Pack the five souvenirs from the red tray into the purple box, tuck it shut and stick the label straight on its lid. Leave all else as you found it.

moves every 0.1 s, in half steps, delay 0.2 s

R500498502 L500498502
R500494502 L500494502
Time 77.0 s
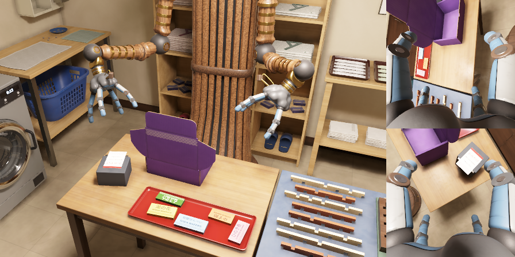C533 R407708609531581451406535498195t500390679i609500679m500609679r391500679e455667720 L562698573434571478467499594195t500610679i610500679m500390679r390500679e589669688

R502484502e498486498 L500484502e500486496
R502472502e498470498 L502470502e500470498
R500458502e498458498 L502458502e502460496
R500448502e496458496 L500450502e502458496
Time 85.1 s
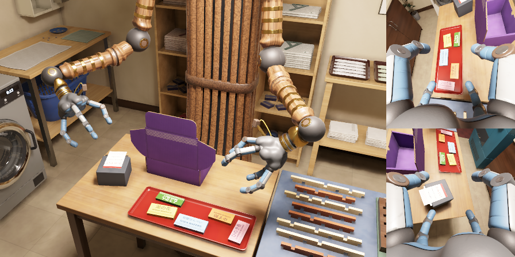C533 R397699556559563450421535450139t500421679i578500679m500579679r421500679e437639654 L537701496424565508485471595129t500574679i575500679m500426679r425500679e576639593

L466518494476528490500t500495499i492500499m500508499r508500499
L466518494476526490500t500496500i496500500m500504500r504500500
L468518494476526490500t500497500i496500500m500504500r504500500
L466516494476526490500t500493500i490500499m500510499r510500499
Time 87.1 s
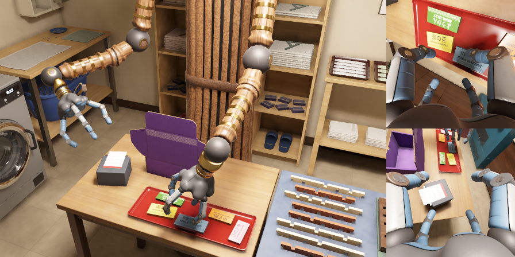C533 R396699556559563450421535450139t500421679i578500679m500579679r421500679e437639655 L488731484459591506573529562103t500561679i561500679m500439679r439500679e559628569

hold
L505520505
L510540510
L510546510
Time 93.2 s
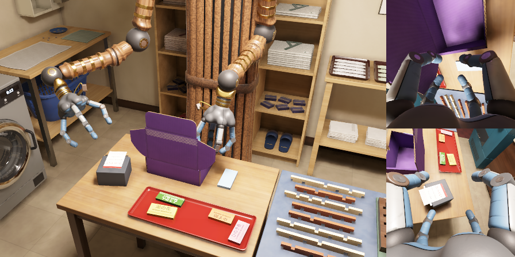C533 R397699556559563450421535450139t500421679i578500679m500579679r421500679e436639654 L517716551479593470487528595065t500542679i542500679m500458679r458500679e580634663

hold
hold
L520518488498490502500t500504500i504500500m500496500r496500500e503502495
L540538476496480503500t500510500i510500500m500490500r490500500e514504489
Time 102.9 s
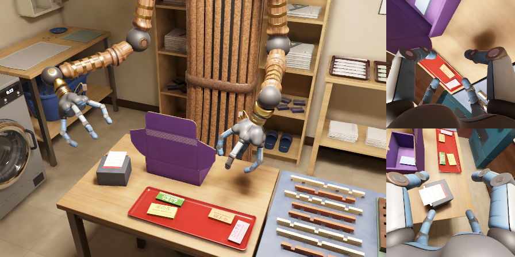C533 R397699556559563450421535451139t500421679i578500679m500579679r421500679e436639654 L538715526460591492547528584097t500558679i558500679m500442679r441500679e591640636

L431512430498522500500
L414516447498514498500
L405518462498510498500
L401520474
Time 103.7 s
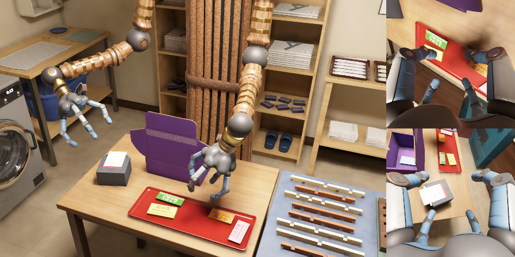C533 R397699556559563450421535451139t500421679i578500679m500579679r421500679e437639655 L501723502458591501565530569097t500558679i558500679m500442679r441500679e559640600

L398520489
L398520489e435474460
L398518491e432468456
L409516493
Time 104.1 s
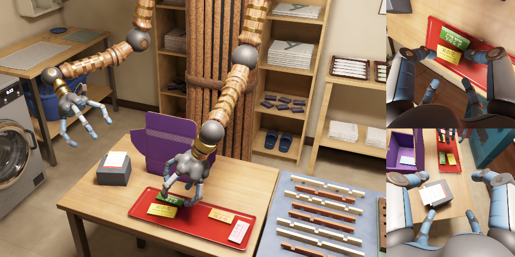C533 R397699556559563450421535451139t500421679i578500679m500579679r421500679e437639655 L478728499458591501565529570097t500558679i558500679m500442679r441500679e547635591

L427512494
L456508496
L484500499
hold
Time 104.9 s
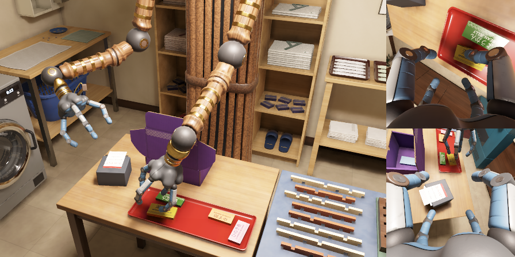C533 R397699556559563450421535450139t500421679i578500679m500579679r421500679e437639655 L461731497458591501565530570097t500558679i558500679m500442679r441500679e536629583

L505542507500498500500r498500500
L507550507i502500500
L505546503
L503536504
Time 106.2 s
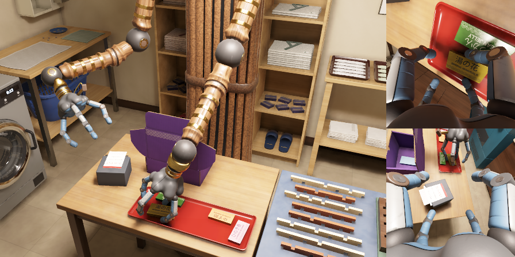C533 R397699556559563450421535450139t500421679i578500679m500579679r421500679e437639655 L461745498458591501565529570098t500558679i559500679m500441679r440500679e533624575

L508500500t500489500i488500500m500511500r512500500
L508498500t500499499i499500499m500501499r503502499
L508498500t500497498i496500498m500504498r508504497
L507500503t500493496i492500496m500508496r514505494
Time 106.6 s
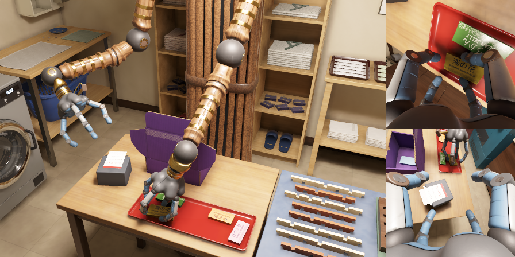C533 R397699556559563450421535450139t500421679i578500679m500579679r421500679e437639655 L463746498458591501565530570074t500548680i545500679m500455678r449496680e534625575

L505494503t500491497m500509497
L502464502t500489497i491500498m500509498r515505496
L509434502t500489497r513507497
L532420506r513505497
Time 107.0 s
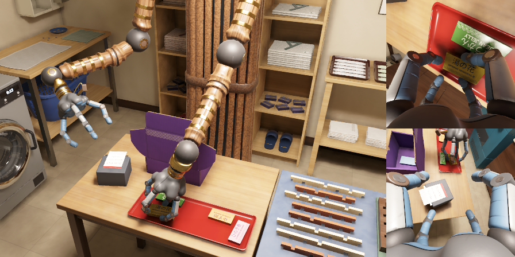C533 R396700556559563450421535450139t500421679i578500679m500579679r421500679e437639655 L463745498458591501565529570067t500548678i538500675m500461675r452496677e535625576

L561424510
L584442512
L600462511500500502500
L606472512
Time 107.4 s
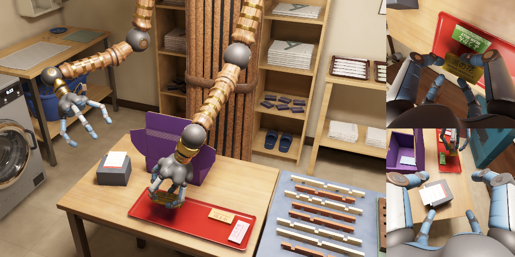C533 R397699556559563450421535450139t500421679i578500679m500579679r421500679e437639655 L474728500458591500565530570061t500546678i534500675m500465675r453493677e546635591

L606472512
L605472514
L607472514
L607472516500498500500
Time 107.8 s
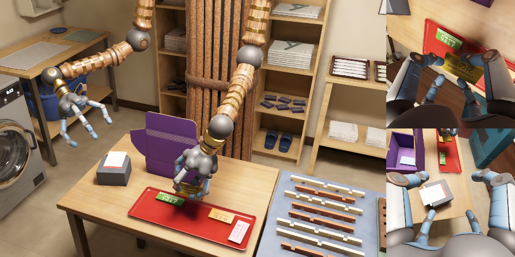C533 R397699556559563450421535450139t500421679i578500679m500579679r421500679e437639654 L497722502458591500564530570061t500546678i534500675m500465675r453493677e559639600

L606472520
L603474527502494500500
L602476533502488500500
L594480545502480498500
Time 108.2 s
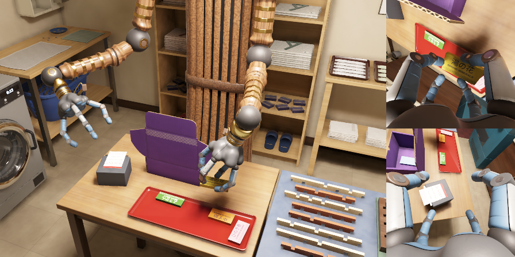C533 R397699556559563450421535450139t500421679i578500679m500579679r421500679e437639654 L516716506458591499563531571061t500546678i534500675m500465675r453493677e567641607

L584484557502474498500
L562492567502470498500e577494581
L538498570502466498500
L515504568502464498500
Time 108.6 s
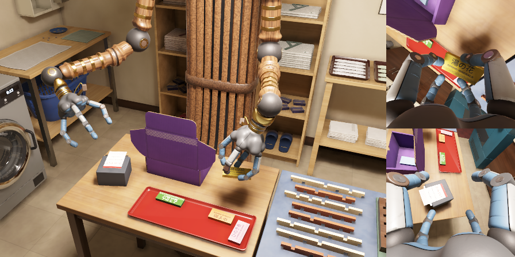C533 R397699556559563450421535450139t500421679i578500679m500579679r421500679e437639654 L536712516460591493551529581061t500546678i534500675m500465675r453493677e580642621

L500508565502462498500
L486510566502462498500
L478512565500464498500
L470512565500464498500
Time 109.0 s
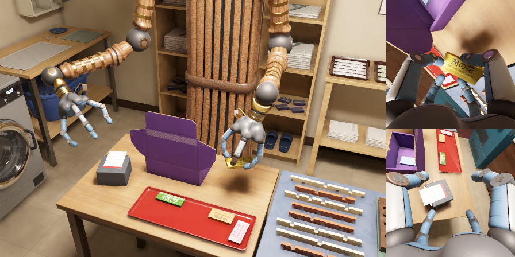C533 R397699556559563450421535450139t500421679i578500679m500579679r421500679e436639654 L538714530465592483527527592061t500546678i534500675m500465675r453493677e594639639

L460512565500464498500
L445512564500464500500
L433512562500466502500
L421514556498468502500
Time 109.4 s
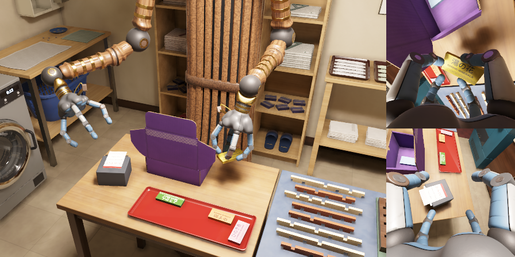C533 R397699556559563450421535450139t500421679i578500679m500579679r421500679e436639654 L531716544473593474501527596061t500546678i534500675m500465675r454493677e599635651

L410514548498470500500
L402510540498474502500
L401508534496476503500
L400510532497478505500
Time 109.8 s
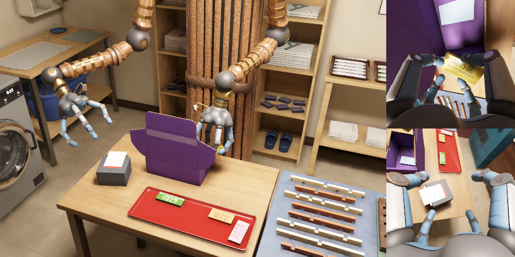C533 R397699556559563450421535450139t500421679i578500679m500579679r421500679e436639654 L512719555479592467478528593061t500546678i534500675m500465675r454493677e594635656

L402510531497480505500
L416508527499484504500
L433504521498488502500
L462502512498492502500
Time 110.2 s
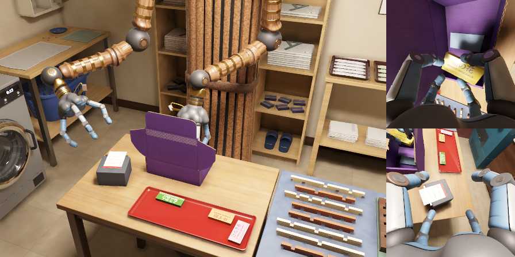C533 R396699556559563450421535450139t500421679i578500679m500579679r421500679e436639654 L488722562484591462461530587061t500546678i534500675m500465675r454493677e583638649

L487500505
hold
hold
hold
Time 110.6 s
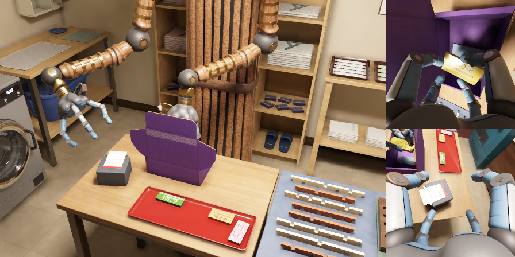C533 R396699556559563450421535450139t500421679i578500679m500579679r421500679e437639654 L483722563485590460458530585061t500546678i534500675m500465675r454493677e580639646

hold
L500532500
L499564496
L499578494
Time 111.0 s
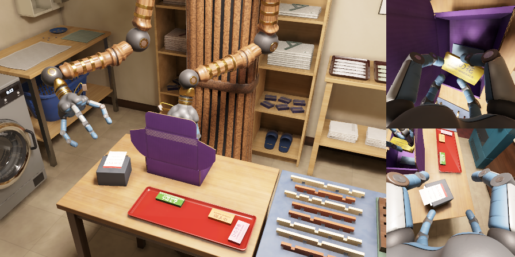C533 R397699556559563450421535450139t500421679i578500679m500579679r421500679e436639654 L483723563484590460458530586061t500546678i534500675m500465675r454493677e580639646

L499574496
L502558500
L502538500
L502518502
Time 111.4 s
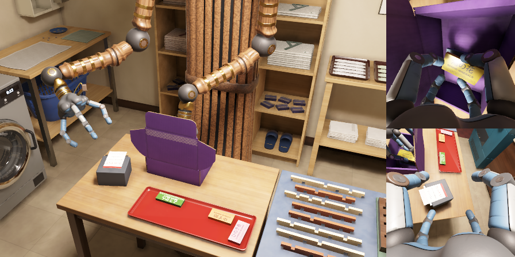C533 R396700556559563450421535451139t500421679i578500679m500579679r421500679e437639654 L482741562484590460458530586061t500546678i534500675m500465675r454493677e577641640

hold
hold
hold
L502498502r512504497
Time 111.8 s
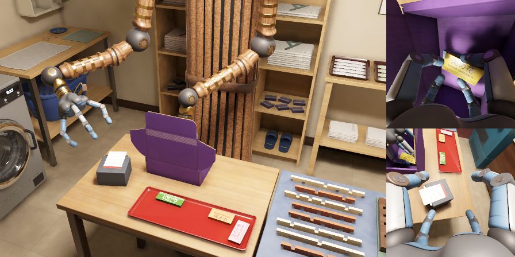C533 R397699556559563450421535450139t500421679i578500679m500579679r421500679e437639654 L482744562484590460458530586061t500546678i534500675m500465675r454493677e576641639

L502496502t500497498i506500501m500494501r507504498
L502494502t500505500i516500503m500485503r496504500
L502494502t500511501i522500504m500478504r489505501
L502494502t500511501i518500503m500482503r488505501
L502490502t500508501r490506502
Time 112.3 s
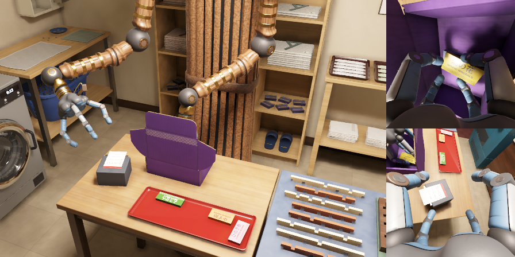C533 R397699556559563450421535450139t500421679i578500679m500579679r421500679e436639654 L482743562484590460458530586068t500548678i540500676m500460676r454492677e576641640

L505466503t500503501r496504501
L507436507
L520418506502504500500t500499500e526494528
L538418505502508498500
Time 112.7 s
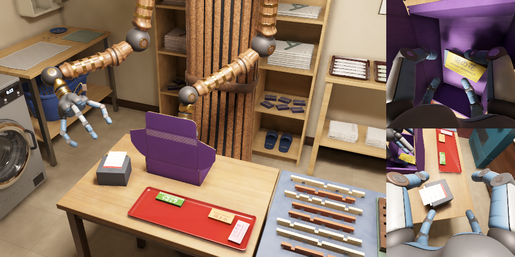C533 R396700556559563450421535450139t500421679i578500679m500579679r421500679e436639654 L482739562484590461458530586096t500559679i557500679m500443679r442500679e577640641

L567442501501516496500
L593468496501524496500
L603480494503528495500
L604482492503528493500
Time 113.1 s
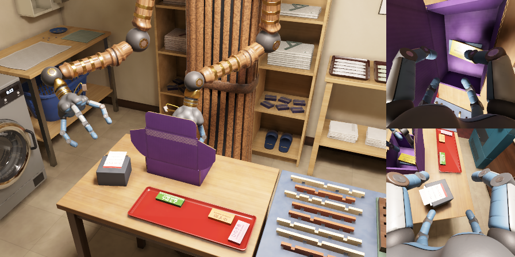C533 R396699556559563450421535450139t500421679i578500679m500579679r421500679e436639654 L490724563483591463464529589095t500558679i557500679m500443679r442500679e585638650

L602486488503530493500
L594488482501534496500
L581492474502534498500e545490491
L565496469502534498500
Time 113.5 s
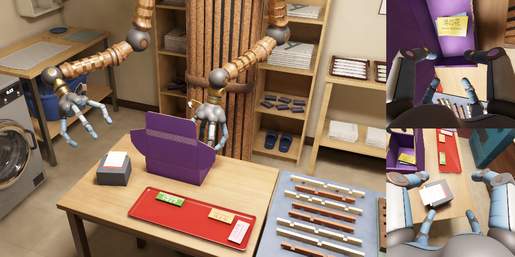C533 R397699556559563450421535450139t500421679i578500679m500579679r421500679e436639654 L512720562479593470486528595095t500558679i557500679m500443679r442500679e596633658

L552500463502534498500
L543504461502534500500
L535504459500536500500
L530504455500536500500
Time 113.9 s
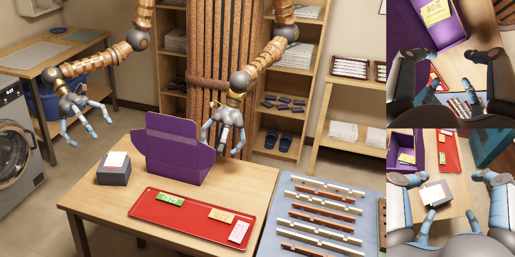C533 R397699556559563450421535450139t500421679i578500679m500579679r421500679e436639654 L526719555473593477512527596095t500558679i557500679m500443679r442500679e604632655

L524506455500534502500
L517508452500534502500
L513510451500536502500
L510510449500536502500
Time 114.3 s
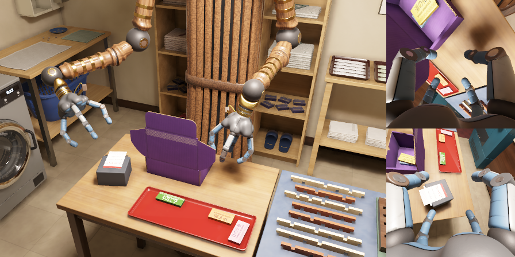C533 R397699556559563450421535450139t500421679i578500679m500579679r421500679e436639654 L532720545467593486537527589095t500558679i557500679m500443679r442500679e604635646

L508510447500534502500
L506512446500534502500
L501512445500534502500
L501512443500534502500
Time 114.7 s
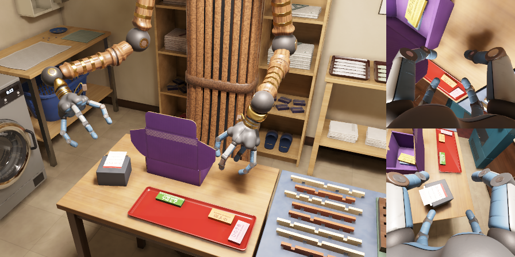C533 R397699556559563450421535451139t500421679i578500679m500579679r421500679e436639654 L534723534462592496559527576095t500558679i557500679m500443679r442500679e597639633

L498512439500534502500
L494512438500534502500
L487512435500530500500
L483514434500528500500
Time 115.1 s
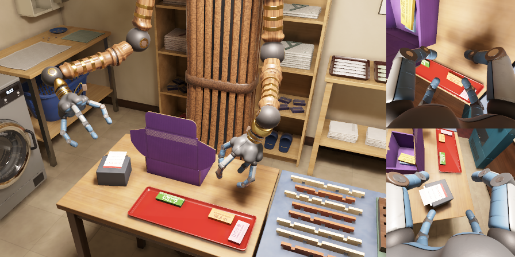C533 R397699556559563450421535451139t500421679i578500679m500579679r421500679e437639654 L534726520459591509578529555095t500558679i557500679m500443679r442500679e574642613

L472514430500522500500
L457514425500514498500
L451512424497508496500
L455510435
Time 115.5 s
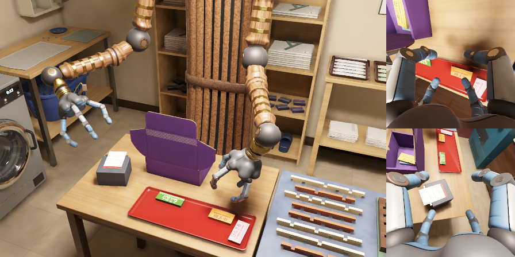C533 R397699556559563450421535451139t500421679i578500679m500579679r421500679e437639654 L530729507459590517586531541095t500558679i557500679m500443679r442500679e559639597

L467508457
L484502481
L497498494
hold
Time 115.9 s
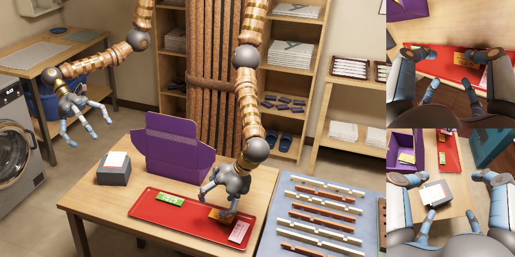C533 R396700556559563450421535451139t500421679i578500679m500579679r421500679e437639655 L519732494461590518588530537095t500558679i557500679m500443679r442500679e549631579

hold
L502500502
hold
L500508502t500496500i496500500m500504500r505500500e492494489
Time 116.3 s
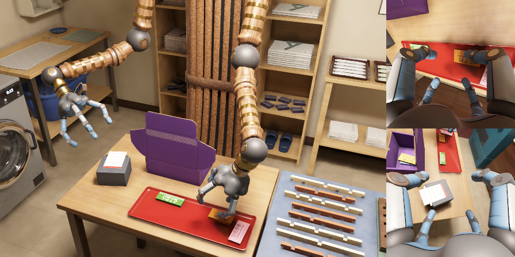C533 R397699556559563450421535450139t500421679i578500679m500579679r421500679e437639655 L519732493461591517588530538095t500558679i557500679m500443679r442500679e548631578

L499528506t500496499i495500499r505500499e492490481
L499542506t500498500i499500500m500501500r502500500e497488474
L501544504t500498500i498500500m500502500r502500500
L501536504t500495499i494500499m500506499r507500499
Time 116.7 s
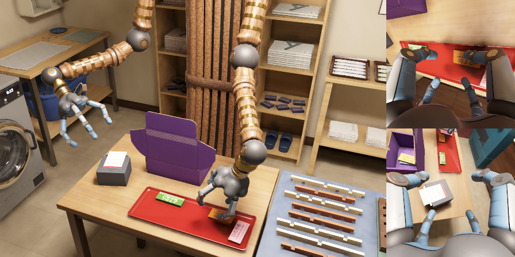C533 R397699556559563450421535450139t500421679i578500679m500579679r421500679e437639655 L519736493461591518588530538089t500554679i554500678m500446679r446500679e548630576

L502522502t500499500i499500500m500502500r502500500
L502512498m500500501r499500500
L499504496m500498501r497500501
L497500493r498500500
